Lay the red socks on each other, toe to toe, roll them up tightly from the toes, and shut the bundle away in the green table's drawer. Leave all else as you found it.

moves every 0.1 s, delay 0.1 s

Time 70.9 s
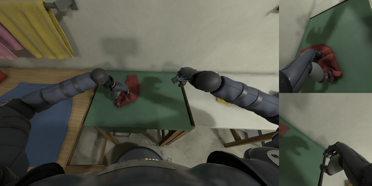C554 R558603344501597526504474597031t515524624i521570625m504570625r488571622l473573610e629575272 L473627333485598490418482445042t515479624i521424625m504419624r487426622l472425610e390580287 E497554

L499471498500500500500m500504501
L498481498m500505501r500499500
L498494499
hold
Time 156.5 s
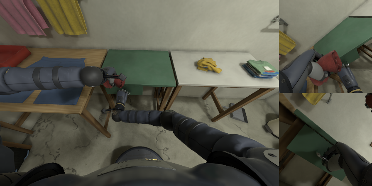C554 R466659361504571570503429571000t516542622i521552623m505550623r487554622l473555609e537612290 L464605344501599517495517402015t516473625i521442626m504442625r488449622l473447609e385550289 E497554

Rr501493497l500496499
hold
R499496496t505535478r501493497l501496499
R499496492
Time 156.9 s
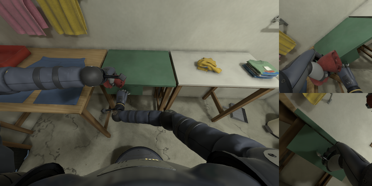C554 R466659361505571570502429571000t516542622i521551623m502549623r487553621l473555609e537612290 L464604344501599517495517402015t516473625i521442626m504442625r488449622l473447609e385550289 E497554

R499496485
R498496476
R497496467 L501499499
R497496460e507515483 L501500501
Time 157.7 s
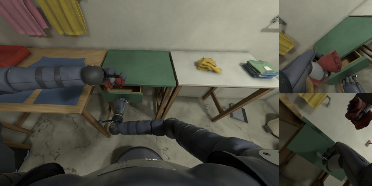C554 R465659336505571570502429571000t516542622i521551623m502549623r487553622l473555609e541621278 L465607347501599515496515401015t516473625i521443626m504442625r488449622l473447609e386550290 E497554

R496496453e501515471 L501504506
R496496453e501515469 L501504506498501500500
R496496454e500514465 L500504506
R496496456e499512467 L500504506498500500500
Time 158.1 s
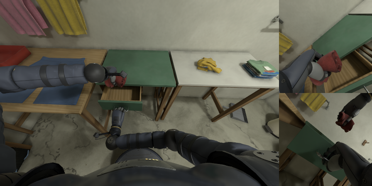C554 R464659320505571571502429571000t515542622i521551623m502549623r487553622l472555609e541627266 L465608350501599512495512401015t516473625i521443626m504442625r488449622l473447609e387551291 E497554

R497496462e499509470 L501504505
R497496469e499507473 L501503505499500501500
R497496478e498504481 L500503504499500501500
R498496486 L500502502499500500500
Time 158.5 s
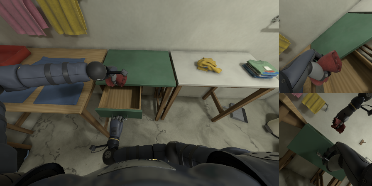C554 R464659307505571570502429571000t515542622i521551623m502549623r487553621l472555609e541630256 L465610352500600510495510401015t516473625i521443626m504442625r488449622l473447609e389551293 E497554

R498496492
R498496494
Rt504534480m503491495l501495499
hold
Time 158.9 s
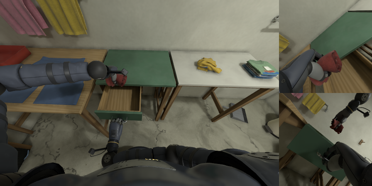C554 R464659305505571571502429571000t515542622i521551623m502549623r487553622l472555609e541630255 L465611353500600509495509401015t516473625i521443626m504442625r488449622l473447609e389551293 E497554

hold
Rm501493496r502491496
L501498498
hold
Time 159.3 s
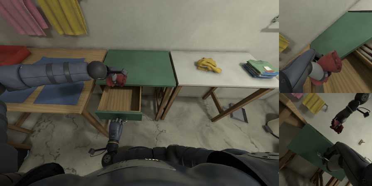C554 R464659305505571571502429571000t515542622i521551623m505549624r487553622l472555609e541630255 L465611353500600509495509401015t516473625i521443626m504442625r488449622l473447609e389551293 E497554

Rm499494497l502494498
hold
hold
hold
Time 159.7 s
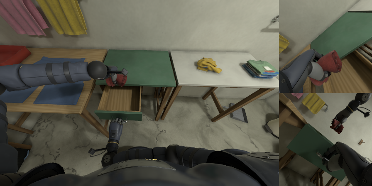C554 R464659305505571571502429571000t515542622i521551623m504549624r487553622l472554609e541630255 L465611353500600509495509401015t516473625i521443626m504442625r488449622l473447609e389551293 E497554

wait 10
Rt504533481m500494496r502490495l503494498
hold
hold
hold
hold
hold
hold
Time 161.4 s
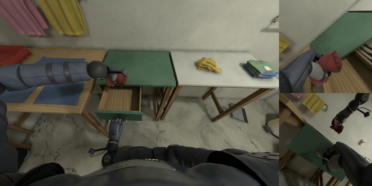C554 R464659305505571571502429571000t515542622i521551623m503548624r488552621l473554609e541630255 L465611353500600509495509401015t516473625i521443626m504442625r488449622l473447609e389551293 E497554

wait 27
Rt504532482r502490494l503494498
hold
hold
Rt504534481i498483491m502492496r501491495
hold
Rm501493497
Ri498483491m499496498
hold
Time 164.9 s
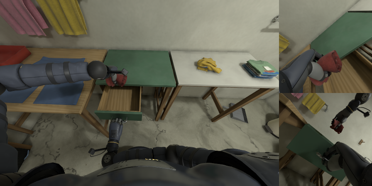C554 R464659305505571571502429571000t516542622i522550623m506548624r488552621l473554609e541630255 L465611353500600509495509401015t516473625i521443626m504442625r488449622l473447609e389551293 E497554

Rt504535481m500494497
hold
L500504499501500500500
L500511499502500500500
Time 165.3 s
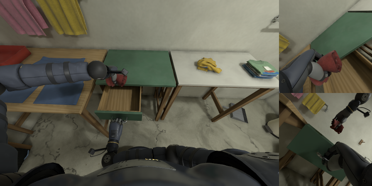C554 R464659305505571571502429571000t515542623i520551623m505548625r488552621l473554609e541630255 L465611353500600509495509401015t516473625i521443626m504442625r488449622l473447609e389552293 E497554

L500522499505500500500
L500531500507500500500
L500538500508500499500
L500540500509500499500e503527498
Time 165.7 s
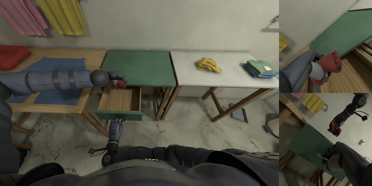C554 R464659305505571571502429571000t515542623i520551623m505548625r488552621l473554609e541630255 L465622353501599516495516401015t516473625i521443626m504442625r488449622l473447609e389561292 E497554

L500541499509500500500e504527498
L501540500509500500500e506530497
L500539500506500499500e506528496
L500537499504500500500e507524497
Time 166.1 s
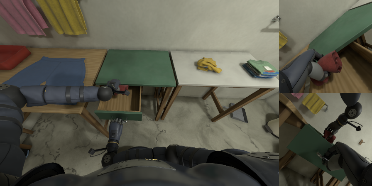C554 R464659305505571571502429571000t515542623i520551623m505548625r488552621l473554609e541630255 L465640354501596528495528404015t516473625i521443626m504442625r488449622l473447609e392573291 E497554

L500531496501500500500e507519498
L500526491498500500500e503513497
L499519484496500500500e500507497
L499512479494500500500
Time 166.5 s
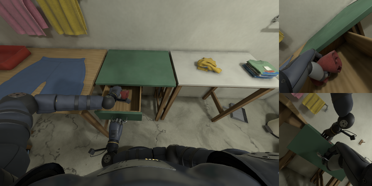C554 R464659305505571571502429571000t515542623i520551623m505548625r488552621l473554609e541630255 L465653352501596528495528404015t516473625i521443626m504442625r488449622l473447609e393579290 E497554

L499508477493500501500
L499507477492500501500
L499507479491500500500
Rt505535480i500483492m500493496l504494497 L499507483491500500500
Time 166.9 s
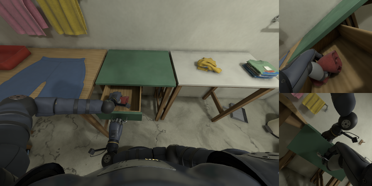C554 R464658305505571571502429571000t515542623i520551623m505548625r488552621l473554609e541630255 L464657342501599517495517402015t516473625i521443626m504442625r488449622l473447609e392579289 E497554

L500507488492501500500
L500508494494501501500
Rt505536480i499482491l503496498 L500507498496500501500e504499504
L500505500e503498504
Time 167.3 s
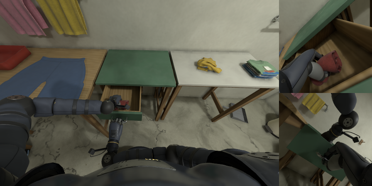C554 R464659305504571571502429571000t515542623i520551624m505548625r488552621l474554608e542630255 L464661337500600506495506400015t516473625i521443626m504442625r488449622l473447609e392579289 E497554

L500502501t499497500i499500500m500499500r500497500l499497500
L500500501t499496500i500498500m500498500r500493500l500494500
Ri497481490l502497499 L500499501t499504500i500488500m500488500r500483500l499483500
L500499502t499497500i500494500m500495500r500492500l500493500
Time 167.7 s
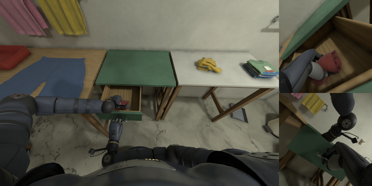C554 R464658305504571571502429571000t516542623i522551624m505548625r488552621l474555608e542630255 L464662338500600505495505400017t516472625i521441626m504441626r488444622l472443609e393579290 E497554

L500499502t499504499i500489499m500490500r500491499l500491500
L500499502t499499499i500498500m500499500r500498500
L500499502t500509499i500492500m500492500r500489500l500489500
L500499502t500504499i500501500m500499500r500496500l500495500
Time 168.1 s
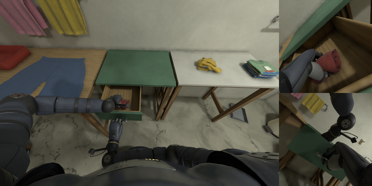C554 R464658305504571571502429571000t516542623i522551624m505548625r488552621l474555608e542630255 L464662339500600505495505400028t515475624i521431626m504431626r488434622l472432610e393578290 E497554

L500498501t500511500i500492500m500491500r500490500l500489499
L500498501t500501500i500499500m500498500r500498500l500497499
L500499502t500508501i500490500m500490500r500490500l500490500
L501499502t501500500i500498499m500499499r500498500l500498500
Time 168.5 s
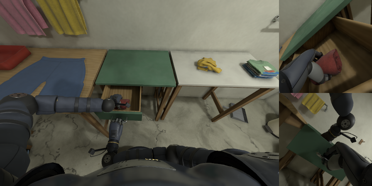C554 R464658305504571571502429571000t516542623i522551624m505548625r488552621l474555608e542630255 L464661340500600505495505400042t515483624i521425626m504425626r488425622l472423609e393578291 E497554

L501499501t500508500i500490500m500491500r500490500l501491500
L500498501t500501500i500499500m500499500r500499500l501499500
L500496501t500509500i500491500m500491500r500491500l500492499
L500493500t500509500i500491500m500491500r500491500l500495499
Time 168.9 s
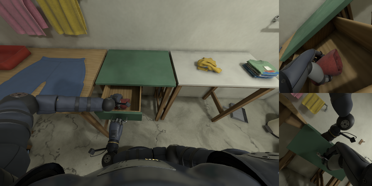C554 R464658305504571571502429571000t516542623i522551624m505548625r488552621l474555608e542630255 L464661341500600505495505400054t515488625i521418626m504418626r487418622l473415609e394578291 E497554

L500488500
L500483500i500496500
L500479499
L500477499e495484502
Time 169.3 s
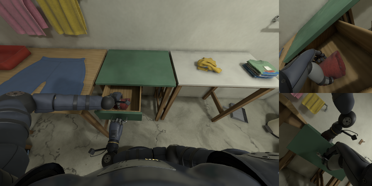C554 R464658305504571571502429571000t516542623i522551624m505548625r488552621l474555608e542630255 L464655341500600505495505400072t515496625i521409626m504410626r487409622l473410608e392575291 E497554

L500471500
L500465499502500500500
L500459497503500500500
L499454496503500500500e491478497
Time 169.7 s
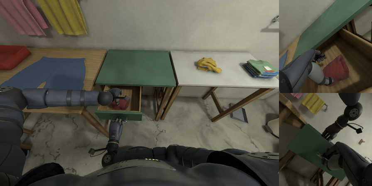C554 R464659305504571571502429571000t516542623i522551624m505548625r488552621l474555608e541630255 L464642341500600507495507400072t515497625i521409626m504409626r487409622l473410608e389567290 E497554

L500452496504500500500e491477497
Rt506536479m499492496 L500454497504500500500e492478497
L500464497503500500500e495482498
L500476498
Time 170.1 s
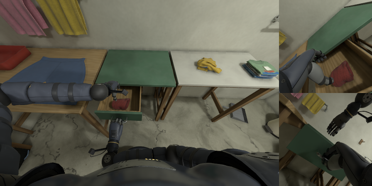C554 R464659305504571571502429571000t516542623i522551624m504548625r488552621l474555608e541630255 L464622340501599513495513401072t515497625i521409626m504409626r487409622l473410608e386558289 E497554

Ri497480489m502491495 L500488498
hold
L500499499
hold
